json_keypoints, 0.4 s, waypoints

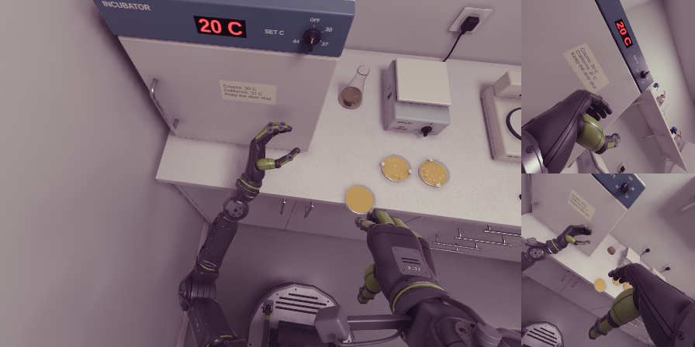R 292 46 1259, 0 0 -100, 100 0 0, 96, tips 15 -12 123, 21 106 124, 4 106 125, -13 107 122, -28 104 102. L 551 179 1141, 34 -86 38, -78 -48 -40, 40, tips 15 -19 124, 21 -74 125, 4 -74 125, -12 -75 122, -27 -77 109. Camera 233 199 1716, 37 6 -93, 14 -99 -1
{"right": {"points": [292.2, 46.1, 1378.7, 234.0, 45.9, 1258.8, 350.0, 46.0, 1258.6], "thumb": [14.9, -12.0, 123.1], "index": [21.1, 105.6, 124.2], "middle": [3.9, 106.3, 125.3], "ring": [-12.6, 106.7, 121.6], "little": [-28.2, 104.3, 102.2]}, "left": {"points": [510.9, 282.7, 1096.1, 528.0, 164.8, 1129.2, 574.8, 193.5, 1153.2], "thumb": [15.1, -19.4, 124.3], "index": [21.0, -74.4, 125.2], "middle": [4.2, -74.1, 125.0], "ring": [-12.3, -74.5, 121.5], "little": [-27.4, -76.9, 109.0]}}

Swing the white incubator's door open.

{"right": {"points": [292.1, 46.0, 1378.6, 234.1, 45.8, 1258.6, 350.1, 45.8, 1258.5]}, "left": {"points": [494.7, 357.0, 1084.5, 549.4, 262.3, 1142.1, 579.6, 309.8, 1160.9], "thumb": [15.2, -19.6, 124.8], "index": [21.0, -74.7, 125.4], "middle": [4.1, -74.1, 125.0], "ring": [-12.5, -74.7, 121.7], "little": [-27.1, -77.2, 109.2]}}
